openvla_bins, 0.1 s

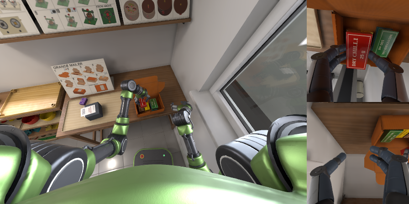R 183 13 769, -15 -25 96, -95 30 -8, 55, tips 0 -37 145, 12 35 146, -12 35 147. L -87 -4 835, -1 51 86, 96 -24 14, 43, tips 0 29 144, 12 -31 147, -12 -31 146. Base. Head -2 60. Camera 1665, 0 -50 -87

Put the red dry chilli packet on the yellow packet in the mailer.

128 128 128 128 128 128 110 128 128 128 128 128 128 128 128 128 129 128 128 128 128 128 57 128 128 128 128 128 128 128 128 127 128 128 128 128 128
